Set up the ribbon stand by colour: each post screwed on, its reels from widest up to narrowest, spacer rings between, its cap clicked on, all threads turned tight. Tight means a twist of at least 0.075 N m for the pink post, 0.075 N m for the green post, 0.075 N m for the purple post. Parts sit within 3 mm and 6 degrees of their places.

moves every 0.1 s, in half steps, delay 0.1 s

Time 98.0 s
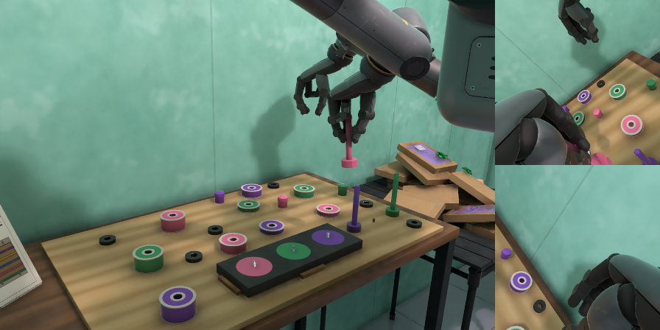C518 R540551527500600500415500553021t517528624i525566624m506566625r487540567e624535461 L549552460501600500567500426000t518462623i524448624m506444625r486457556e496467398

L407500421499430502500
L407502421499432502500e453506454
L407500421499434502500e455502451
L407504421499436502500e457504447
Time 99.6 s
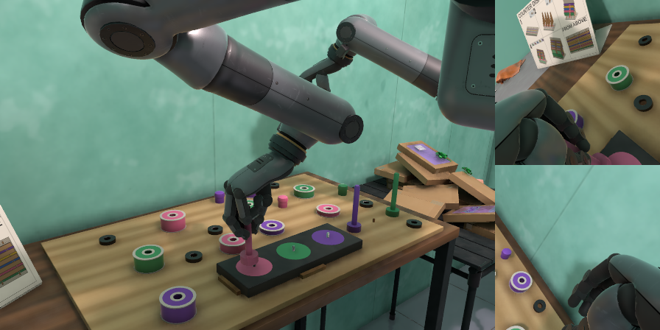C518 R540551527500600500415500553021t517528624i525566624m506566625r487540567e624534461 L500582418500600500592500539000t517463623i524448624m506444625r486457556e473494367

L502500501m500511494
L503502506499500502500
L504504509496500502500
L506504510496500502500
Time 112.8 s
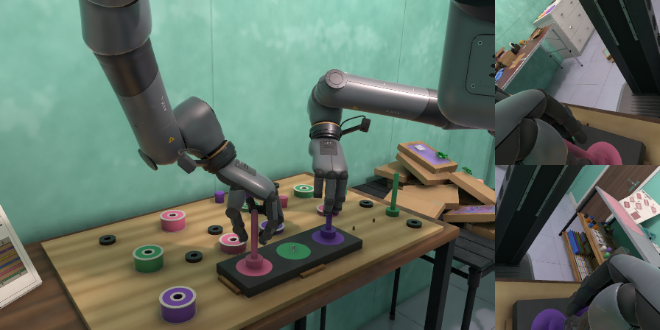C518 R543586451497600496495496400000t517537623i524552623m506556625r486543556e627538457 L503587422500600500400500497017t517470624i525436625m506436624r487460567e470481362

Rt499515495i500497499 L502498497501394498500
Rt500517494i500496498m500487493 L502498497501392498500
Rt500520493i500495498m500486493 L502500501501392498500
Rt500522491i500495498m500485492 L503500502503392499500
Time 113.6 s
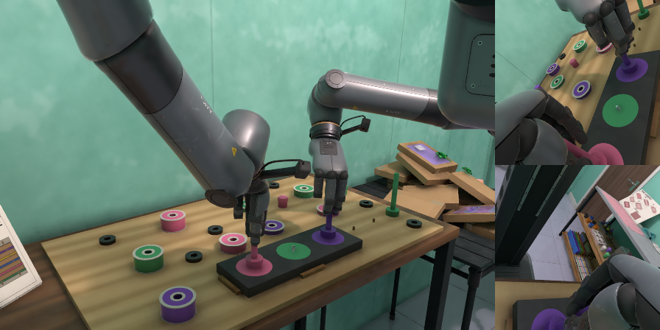C518 R543586451497600496495496400000t517538623i524552623m506556625r486543556e627538457 L504587423501600499506499400014t517469624i525438625m506437624r487460567e466478344

L502500501502394501500t500495500i499506500m500505500e508554539
L502500501501400503500t500501500i499506500m500505500
L503500499499436502500t500501500i499506500m500505500e510534538
L501500498i500505500m500505500
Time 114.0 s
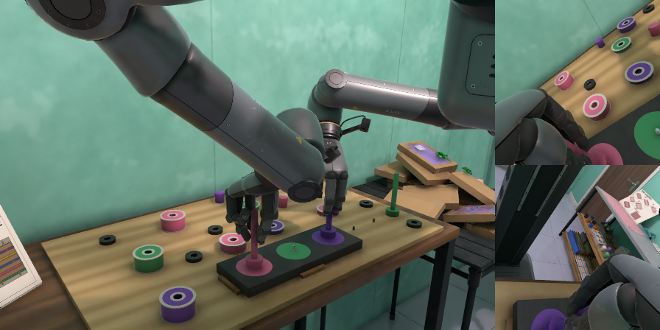C518 R543586451497600496495496400000t517538623i524552623m506556625r486543556e627538457 L504587423501600500572499430006t517466624i524444625m506443625r487460567e467489351

Lt501487496i500506497m500505497r500500499
Lt503475491i499511494m500510494r500500497
R499500497500508500500t501524489i499493497m500483490 L502500497500508500500t504467485i499515492m500514491
R499500497501548498500t502529487i499490496m500481489 L501500498500544500500t504470486r500500497
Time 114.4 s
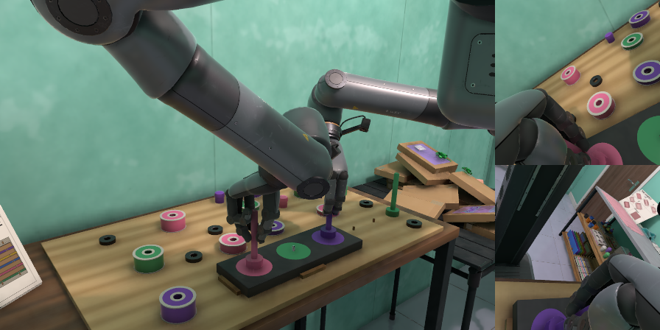C518 R543586451497600496494496400000t517538623i524552623m506556625r486543556e627538457 L504587423500600500574499433001t517463623i524447624m506445624r487460565e468490353

R499502497501592498500t502530486m500480489 L501500498500582500500t503474488i499514494m500514492r500500497e489458459
R500502496503614499500m500480488 L500498496502602501500t502477490i499511495m500512493r500500497e490446457
R501502498501618498500e581534404 L499500497500606500500t503475489i499513494m500514492r500500497
R500502500500618500500 L498500499498606499500t503472487i499515493m500516491r500500497
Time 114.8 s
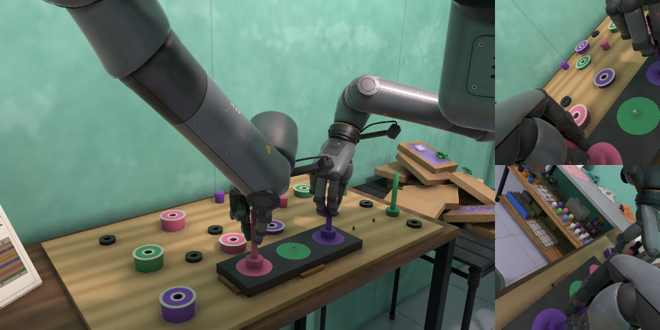C518 R543586451496600499433497426000t517538623i524551623m506556625r486543556e640543447 L504587422499600500522500402000t517462623i524447624m506444624r487460561e466482347

R500502500501618498500e539532368 L498498499498606499500
R500502500501618498500 L497500498500606500500r500499498
R500504500501618498500 L497500498500606500500r500499498
R502504501499616497500e474514377 L497500498498604499500
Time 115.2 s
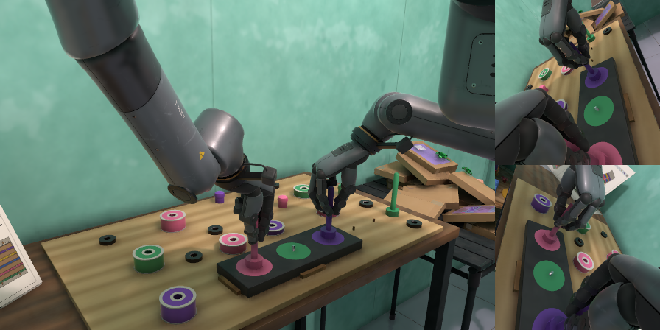C518 R542586450498600501400497505000t517538623i524552623m506556625r486543556e648550420 L504587422499600500446500416000t517462623i524448624m506444624r487459558e466478344

R501502503499614497500e479506437 L496500500498602499500
R501502503499612497500e478506490 L497500501499600502500r500499499
R501502503500612500500e464510523 L497500501499598502500t503476490i499512495m500514493
R502502504500614500500e444514546 L499500502499570502500t501490496i500505498m500506497
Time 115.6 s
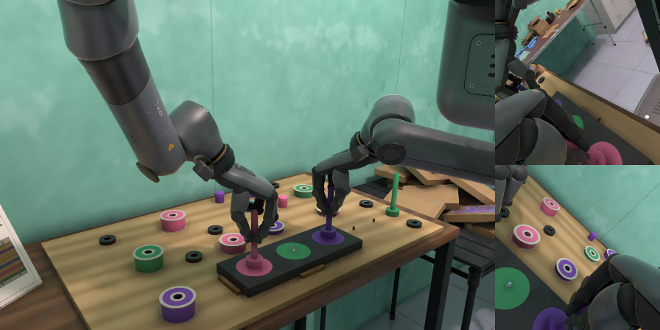C518 R541586450500600501438499578000t517539623i524552623m506557625r486543556e643552404 L503587421500600501402500478000t517462623i524448624m506444625r487458557e467481354

R502502504498616499500e422514547 L500500500499530502500t500501500i500499500m500499500r500501501
R504502505498618499500e399508504 L500500500499508502500t500501500
R505502503498614499500t501525489i499492497m500482490e392500479 Lt500501500i500499500m500498500
R504500500498580499500t500511496i500497498m500492496e425498489 Lt500502500i500499500m500498500
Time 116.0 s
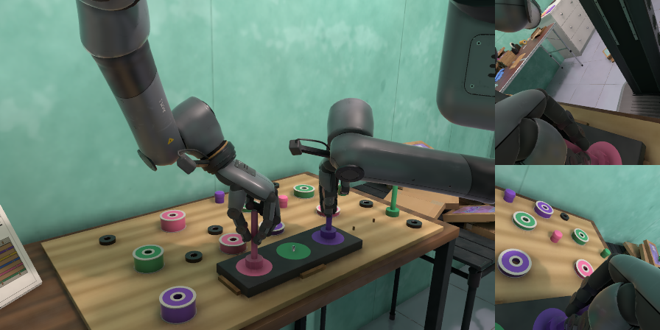C518 R540587451499600500520500598000t517538623i524552623m506556625r486543556e626554409 L503587421500600500400500501003t517464623i524445624m506442625r487459557e469482362

R505500499498536499500t500499500i500501500m500501500 Lt500505500i500496500m500496500
R505502499498510499500t500499500i500501500 Lt500506501i501491500m500494500r500501504
Rt500499500i500502500m500502500 L503498499500500500500i501490500m500494500r500501505
R505500499t500499500i500502500m500502500 Li501493500m500498500r500501506
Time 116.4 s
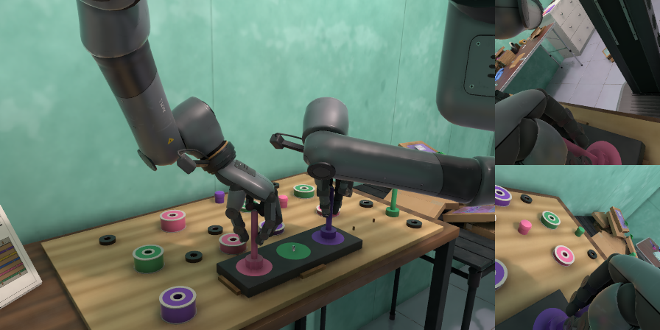C518 R540586451499600500545500589003t517536624i524553624m506558626r486543556e616554408 L502587421499600500400499501014t517468623i525439624m506437625r487460560e469482362

Rt500496499i500505500m500504499r500500501 Lt500501500i500499500r500500505
Rt500493500i501510501m500506499r500499505 Lm500502500r500500504
Ri501511501r500497506 Lm500501500
R503500499500500500500t499497500i501508501m500502500r500498507
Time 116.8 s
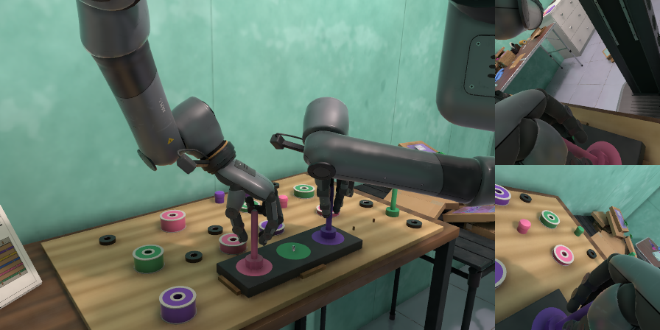C518 R541587451500600500545500589014t517531623i525560624m506563625r487542559e616554408 L503587421500600500400500501017t517470624i525436624m506436625r487460566e469482362

Ri500502500r500499505 L503500499
Ri500499500m500499500r500500504
hold
hold
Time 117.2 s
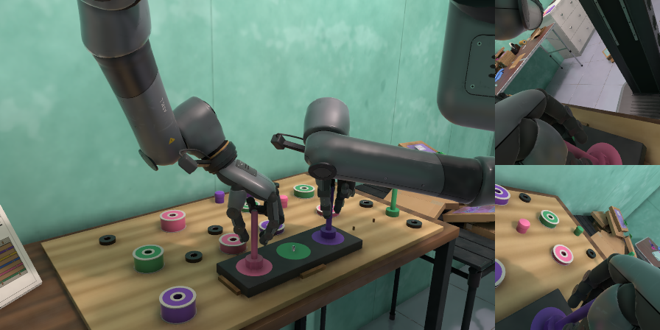C518 R541587451500600500545500589017t517530623i525564624m506564625r487540566e616554408 L503587421500600500400500501017t517470624i525436624m506436625r487460566e469482362

R499500502500450500500 L502498501500456500500
R498500503500402500500e600500558 L504498500500410500500
R503500499500384500500 L504498498501394498500
R504498498500380500500 L504498500501392498500
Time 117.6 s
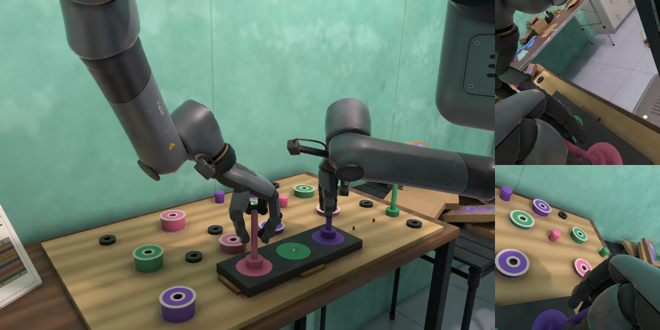C518 R541587452500600500500500600017t517530623i525564624m506564625r487540566e626554414 L503587421500600499408499460017t517470624i525436624m506436625r487460566e467481355

R504500498500380500500e608458592 L504500500500392500500
R501500498498380499500 L502500501502392501500
R501500498498380499500e575426617 L501500503503392499500
R503498499499382502500 L501500503501394498500
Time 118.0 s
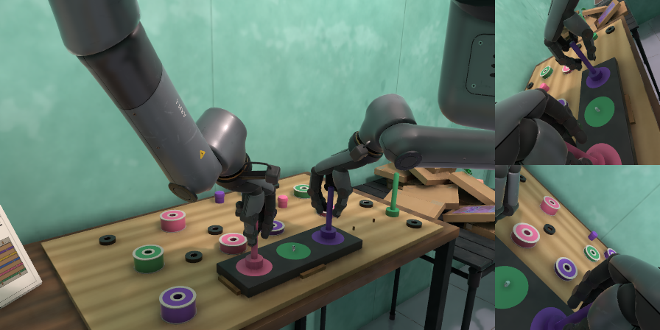C518 R541587451501600500422501562017t517530623i525564624m506564625r487540566e648546433 L504587422500600499466499406017t517470624i525436624m506436625r487460566e466477345

R504498498497386501500 L500500500500398500500
R503498499497390501500 L500500500499400502500t500499500i500501500m500502500
R501498503497396501500 L500500500499406502500t500495500i500504500m500505500e507544536
R501498505497402501500 L500500500501412503500m500505500
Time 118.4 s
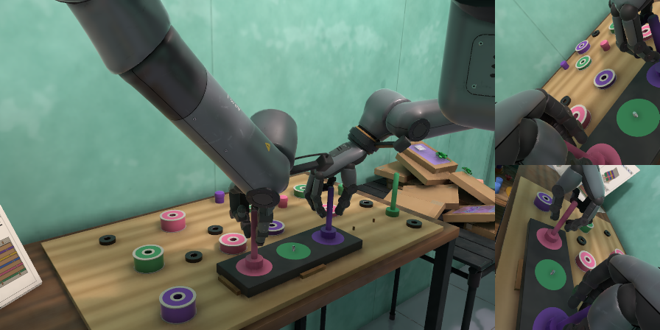C518 R542587450501600501401501483017t517530623i525564624m506564625r487540566e654525460 L504587423501600499541499409015t517469624i525437624m506437625r487460566e466481347

R501498505498406499500t500503500i500497500m500496500e437428570 L502500501501428503500t500495500i500505500m500505500e511540541
R501498503498404499500t500504500i500496500m500495500 L503500499500460500500t500496500i500505500m500505500
R501498498498400499500i500496500m500495500 L501500498t500496500i500505500m500500499
R498496499498394499500t500503500i500496500m500495500 Lt500501500i500505500m500500499
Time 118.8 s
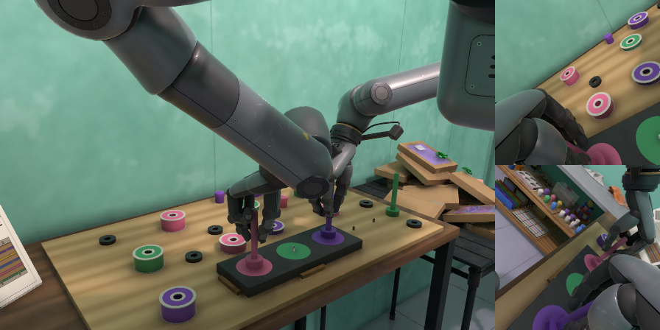C518 R543587452500600501437501422011t517533623i525561624m506560625r487540566e641510476 L504587423501600500575499433005t517464624i524443625m506441626r487460566e468489354

R498496499498392499500t500503500i500496500m500495500 Lt500501500i500505500
R498496499498426499500t500503500i500496500m500501500 Lt500494498i500502499m500505498
R500498500498470499500t500499500i500495500 Lt502481494i499507497m500511496r500499498
Rt500504499i500498499m500497499 Lt504471487i499512493m500515493r500500497
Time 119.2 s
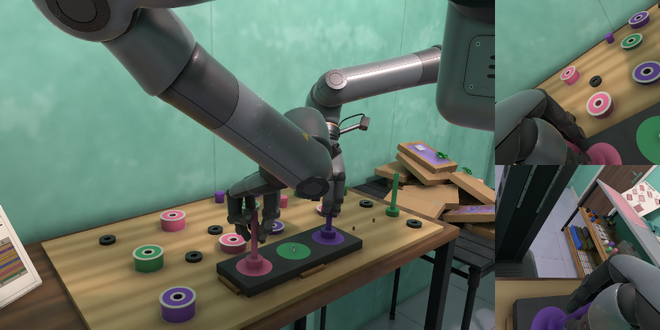C518 R542587452499600500494500400006t517535624i524557625m506557625r487540566e624510478 L504587423501600500574499433003t517463624i524446625m506441624r487460566e468489354

Rt502516494i499493497m500490496r500500498 Lt503476490i499511495m500512495
Rt502520492i499492496m500488495r500500497 Lt502479491i499509496r500500497
Rt503520492 Lt502480492m500513494r500500497
Rt502520492i499492496m500489495r500500497
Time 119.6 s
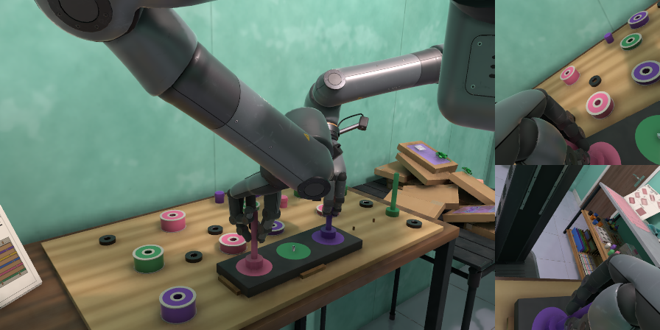C518 R543587452500600500495500400002t517537623i524555624m506555624r487540564e624510478 L505587423501600500574499433000t517460623i524448623m506441625r487460562e468489354

Ri499492497r500500497 L496498500r500500497
hold
Rr500500497 Lt502478490m500514493r500499497
Lt503475488i499509496m500515492
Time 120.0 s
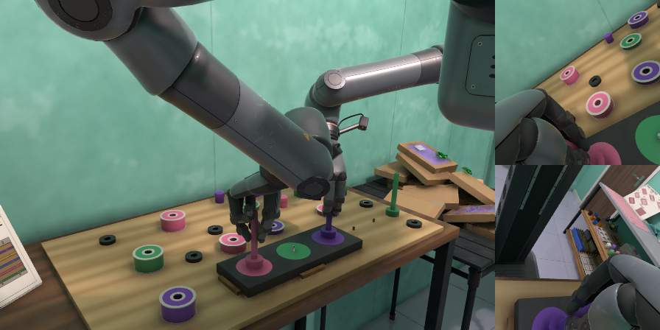C518 R543587452500600500495500400001t517537623i524555624m506555624r487540561e624510478 L504587423501600500574499433000t517461623i524448623m506442625r487460559e468489354

Lt503472487i499510496m500517492
R501500498501522498500r500501498 L496500500500518500500t504471486m500517491r500499499
R501500498501568498500 L496500500500560500500e491462472
R501500498500602500500 L495500497501592503500m500517491r500499499
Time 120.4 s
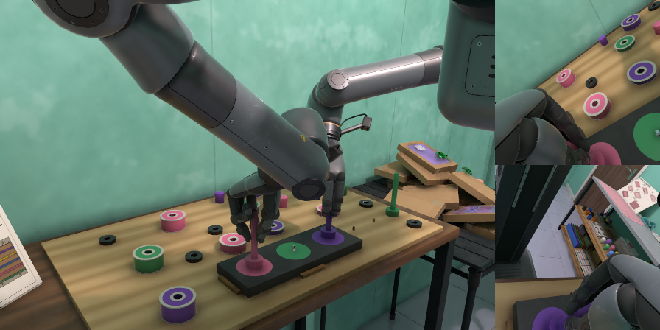C518 R543587452500600500481500402001t517537623i524555624m506555624r487541558e625510478 L505587423501600500566499425000t517461623i524450623m506442625r487458557e468488353

R500500500502610501500t503521492m500488494r500501499 L495500497501600503500e491464444
R500500500502606501500t503525489i499489495m500486492e590524464 L494500499500596500500
R498500499499602502500t504527487i499488494m500485491r500501499 L494500499500592500500
R498500499499600502500t504528487i499487494r500501499e568568431 L493500500500590500500
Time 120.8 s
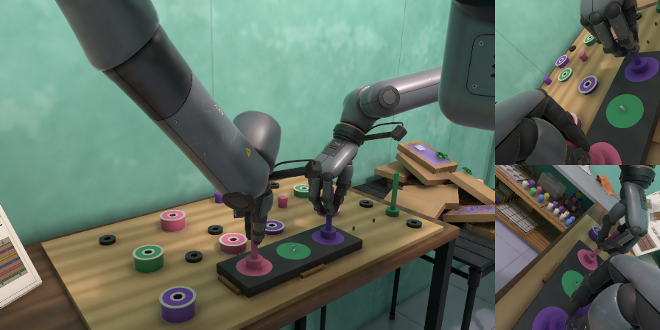C518 R543587451501600500416501445001t517538623i524555624m506555625r487542557e644511474 L504587422500600500500500400000t518460623i524450623m506442625r486458557e466480344

R497500501501600503500i499488495 L495500501500592500500
R497500501501604503500t504527487 L495500501500594500500
R496500502502610501500 L495500501499598502500
R496500502500616500500 L495500501499604502500t502471485i499508496
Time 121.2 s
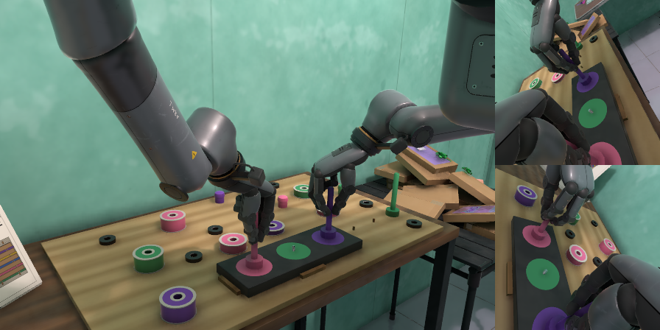C518 R542587450500600500402500518001t517538623i524555624m506555624r486543556e655529456 L504587421500600500436500424000t518460623i524450623m506442625r486458557e466479344

R497500505500618500500 L496500502500606500500
R497500505501618498500 L496500502498606499500t502473487
R497500505501618498500e405556401 L498500503497580501500t501486495i500504499m500509496
R499500506500618500500 L501500503499542502500t501500500i500501500m500501500
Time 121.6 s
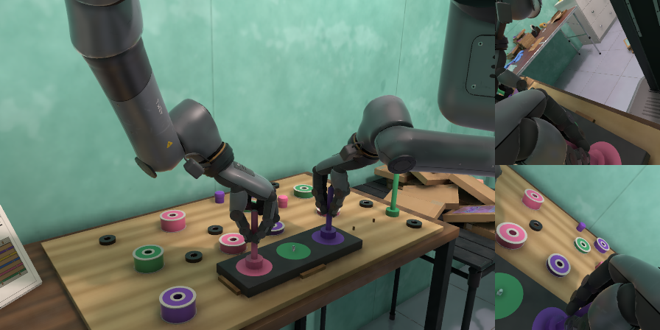C518 R541587451500600499451501587001t517537623i524554624m506555624r486543556e646549428 L503587421500600500401500490000t517460623i524449623m506442625r486458557e468481357

R499500506501618498500 L501500503499514502500t500501500i500499500m500499500
R499500506501618498500t503527488i499490496m500486493e377508434 Lt500501500i500498500m500498500
R500500504501588498500t501514495i500495498m500493497 Lt500501500i500497500m500498500
R500500504501544498500t501500500i500501500m500500499e455496490 Lt500503500i500496500m500497500
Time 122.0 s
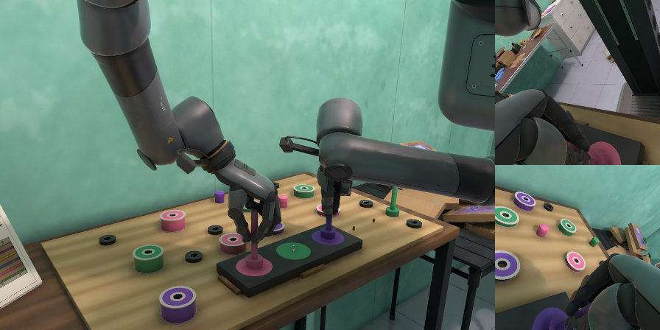C518 R541587451500600500534500594001t517537623i524554624m506555624r486543556e622554410 L502587421500600500400500501002t518463623i524448623m506439625r486458557e469481362

R501500503500516500500t500499500m500501500 Lt500507500i501490501m500494500r500501504
Rt501499500i500502500m500502500 Lt499506500i501488501m500494499r500502506
Rt501499500i500503500m500502500 L502500501i501488501m500498499r500502508
Rt501498499i500504500m500503499 Lt499502500i500496501m500502500
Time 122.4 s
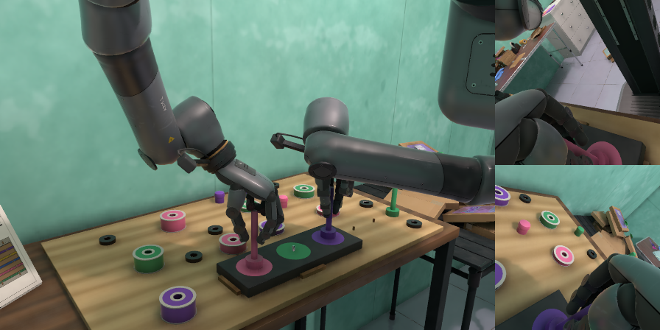C518 R541587452499600500545500589006t516533623i524555624m506557624r486543556e616554409 L503587421500600500400500501016t517468623i525437624m506434625r487459561e469481362

Rt500496500i501506501m500506500r500498504 Li500500501r500500504
Rt500496500r500499505 Li500502500m500502500
Rt500498501i500504501m500504501r500499505
Rr500499506 L503500499
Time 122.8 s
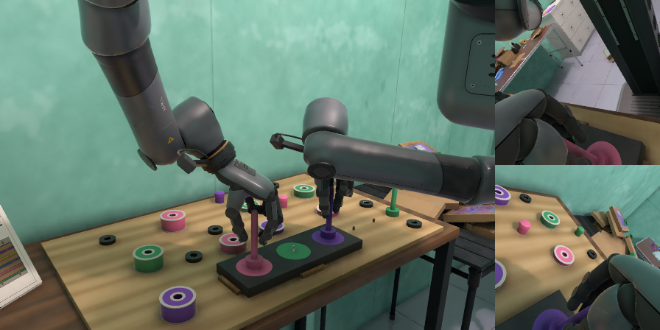C518 R541587452500600500545500589016t517530623i525561624m506562624r487541560e616554409 L503587421500600500400500501017t517470623i525436625m506436625r487460566e469481362

Rr500499505
Ri500501500r500499504
Rr500500502
hold
R500500500500488500500 L500500500500490500500
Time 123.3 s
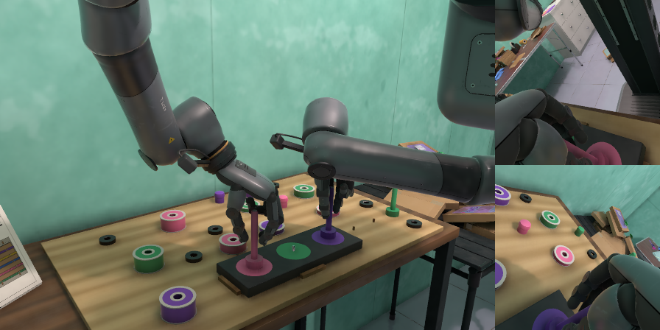C518 R541587452500600500545500589017t517530624i525563625m506563624r487540566e616554409 L503587421500600500400500501016t517470623i525436624m506436624r487460566e469481362

R500500500500446500500e557504533 L502500501500452500500
R503500499500404500500 L503500499501414498500
R504498498500386500500 L505498499501396498500
R503498495500382500500e615470585 L505498499500392500500
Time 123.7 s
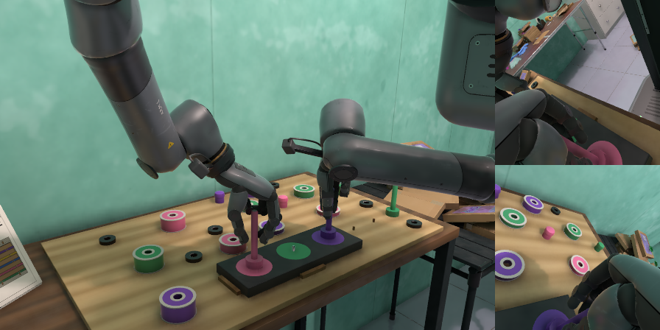C518 R541587452500600500509500600017t517530624i525563625m506563624r487540566e627554415 L503588421500600499405500467016t517470623i525436624m506436624r487460566e467481355

R502498497500380500500 L504498500500392500500
R503498499500380500500 L502500504503392499500
R502498501499382502500e572422615 L500500504503392499500
R501498498497382501500 L499500502500394500500
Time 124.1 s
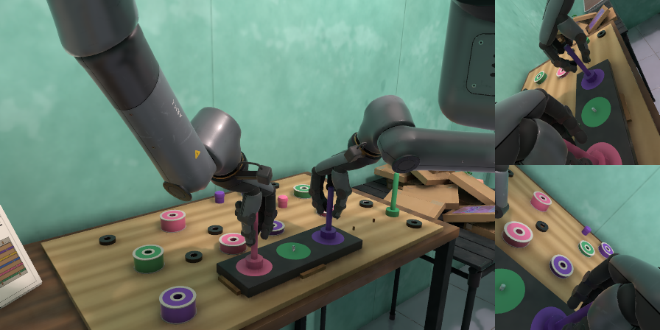C518 R542587451501600501428500569017t517530624i525563625m506563624r487540566e649545435 L504587422500600499459499409016t517470623i525436624m506436624r487460566e466478344

R501498498497386501500 L502498501500398500500
R502498501497390501500 L503500499502402501500t500498500i500501500m500502500e504540525
R501498503497398501500 L502502501502406501500t500496500i500504500m500505500
R501496505497404501500 L499500502499412502500t500496500e511546545
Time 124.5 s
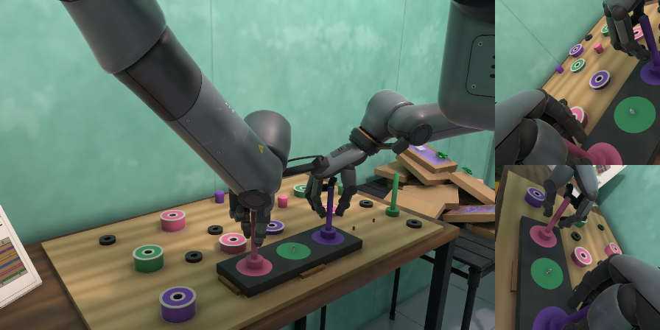C518 R542587450501600501400501490017t517530624i525563625m506563624r487540566e654524462 L504587423501600500534500406016t517469623i525436624m506437624r487460566e466482347

R501498505498404499500t500506500i500495500m500495500e434430563 L500500500499430502500t500496500i500504500m500505500
R500498504498404499500 L503500499499464502500t500496500i500504500m500505500
R498496499498400499500t500506500i500495500m500495500 Lt500496500i500504500m500505500
R498496499498392499500t500505500i499494500m500495500 Lt500501500i500505500m500500499
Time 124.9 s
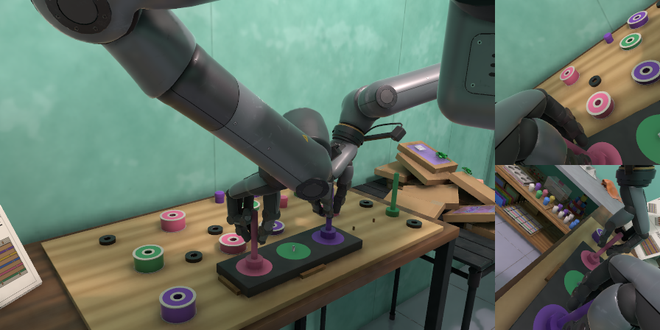C518 R543587452500600501432501427010t517534624i525560625m506560625r487540566e640509476 L504587423500600500574500433006t517465624i525441624m506442625r487460566e468490354

R498496499498394499500t500505500i500499500m500500499 Lt500501500i500505500m500499499
R498496499498432499500t500502500i500498500m500499500 Lt500498499i500500499m500503499
R501498498498474499500t501512495i499493497m500495497r500500499 Lt501486496i500505498m500508498r500500499
R501498498t502524490i499487495m500488495r500500497 Lt502480493i499507497m500511496r500500497
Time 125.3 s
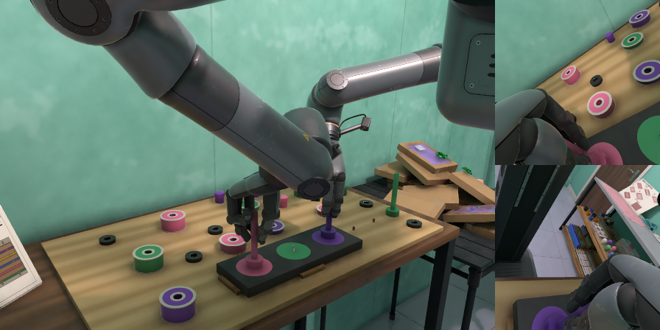C518 R543587452500600500493500400005t517536625i524558625m506558624r487540566e624509479 L504587423500600500575500433005t517465624i524445625m506442625r487460566e468490354

Rt502525489i499487495 Lt503478492i499510496m500511495
R499498497501510498500t502525489m500488494r500500497 L501500498500508500500t503478491i499511496m500513494r500500497
R501498498501550498500t502523490i499490496m500489495r500500497 L500500500501544498500t503478490m500513493r500500497
R501498498502592501500t503525489m500489494 L501500498501582498500t503477491i499510496e489456459
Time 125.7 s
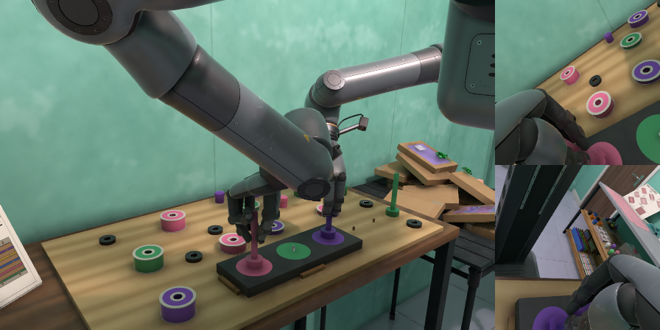C518 R543587452500600500493500400001t517538623i524555624m506556624r487540563e624510478 L504587423500600499573500432001t517462623i524446624m506444625r487460563e468489354

R501498498501606503500t503527487i499488495m500487493r500500497 L501498498500596500500t503475490m500514493r500500497
R499500497499604502500t504530485i499486494m500486492e593528463 L499500497500594500500t503471487i499512495m500516492e495456469
R498498499499600502500m500485492r500501497e588554444 L499500497500592500500t504470486i499513494m500517491r500499497
R498498499500600500500i499487494 L499500497500590500500
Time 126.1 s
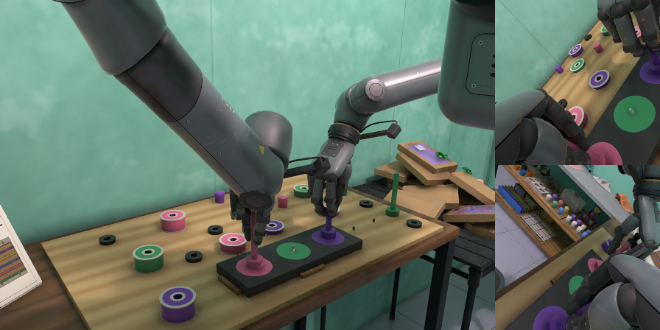C518 R543587451501600500428500430000t517538623i524555624m506556624r487541560e642511475 L504587422500600500516500401000t517462623i524447624m506444625r487460560e466480345

R496498500502600501500r500501498e556578419 L498500499500590500500i499512494m500517490r500499498
R496498500502602501500 L498500499500592500500
R496498502501606503500 L498500499498594499500
R495498504502612501500r500501499 L498500499498600499500r500499499
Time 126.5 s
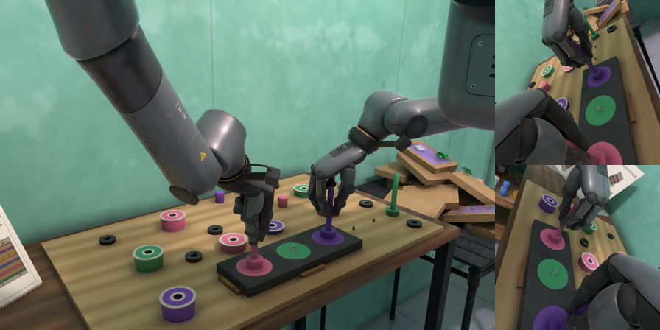C518 R543587451501600500400501498000t517539623i524555624m506557624r487542557e655528457 L504587422499600500450500414000t517462623i524447624m506444625r487458557e466479343

R495498504500618500500 L498500499499604502500
R496498507500620500500 L500500500497604501500
R496498507503618499500e412560392 L499500502497594501500t502479491i499508497m500513493
R498498508503618499500e396544408 L500500500498560499500t500494498i500502499m500504498
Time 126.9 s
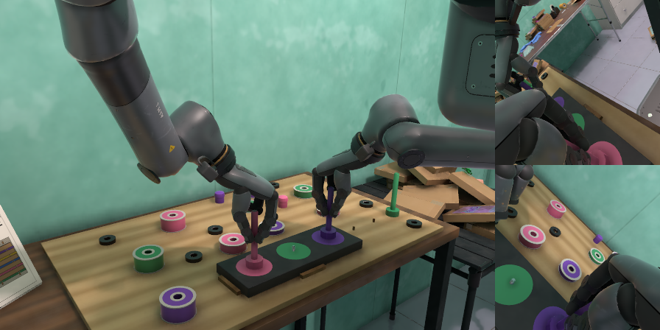C518 R542587450500600499433501574000t517538623i524554624m506556624r486543557e648548428 L503587421499600501404500474000t517462623i524447623m506444625r486457556e468482355

R499498509500618500500e386528418 L500500500498524499500t500501500i500499500m500499500
R499498509500618500500e378514427 Lt500501500i500499500m500498500
R500498507501608498500t502522491i499492497m500491495e389502457 L503500499499500502500t500501500i500498500m500498500
R500498504501568498500t500507498i500498499m500497499e432496491 Lt500502500i500498500m500498500
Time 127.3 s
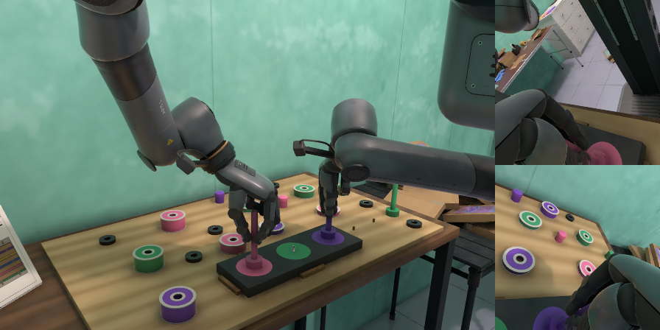C518 R541587451499600499515501599000t517538623i524554624m506555624r486543556e625554410 L503587421500600500400500501003t517464624i524445624m506442625r486457556e469483361

R500498504501528498500t500499500i500501500m500501500 Lt500506500i501493500m500494500r500501502
Rt501499500i500502500m500501500 Lt500506500i501491500m500494499r500501505
Rt501499499i500503500m500502499 L500500500i501493500r500500506
Rt501499499i500503500m500503500 Li500498501m500499500r500501506
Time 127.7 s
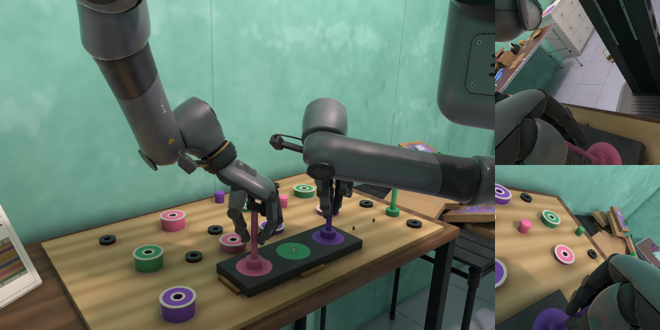C518 R541587452500600500545500589005t516534624i524555624m506557624r486543556e615554409 L503587421500600500400500501013t517468624i525439624m506437625r487458558e469483361

R500500500500500500500t500496499i501506500m500506500r500499502 Lr500501505
Rt500495500i501506501r500499505 Lm500501500r500501504
Rt500497501r500498506
R502500501500468500500i500503501r500498506e534504522 L503500499500472500500
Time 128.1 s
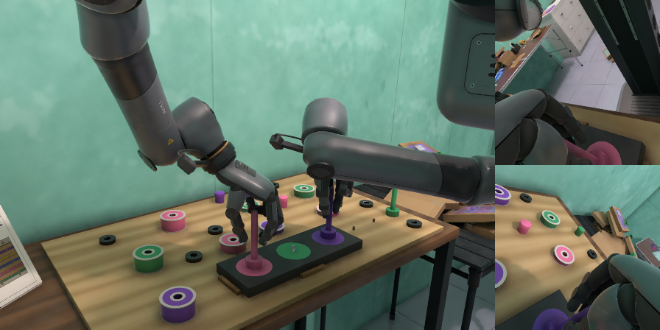C518 R541587452500600500545500589014t517531623i525561624m506562624r487542559e616554409 L503587421500600500400500501017t517470624i525437625m506436625r487459565e469483361

R500500500500420500500r500499505 L503500499500428500500
R502500497500392500500t500501500r500500504e612494567 L503498499500402500500
R505498496500384500500 L504498500501394498500
R504498498500382500500e613462588 L504498500503392499500
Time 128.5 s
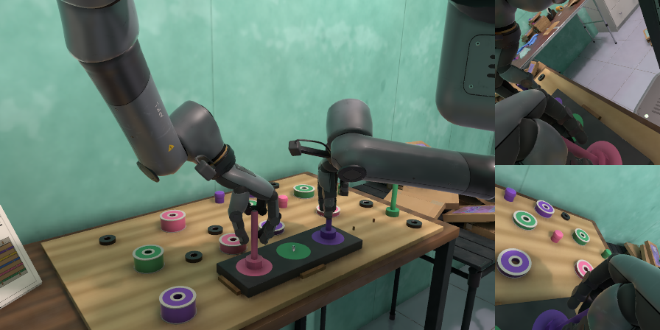C518 R541587452500600500498500600017t517530624i525563625m506563624r487540565e630554417 L503587421499600499409499458017t517470624i525437625m506436625r487459566e467481352

R501498498500380500500 L503498502503392499500
R501500498497380501500e584428611 L501500503501394498500
R503498499497382501500 L500500504500392500500
R502498501499384502500 L502500504502394501500e500520507
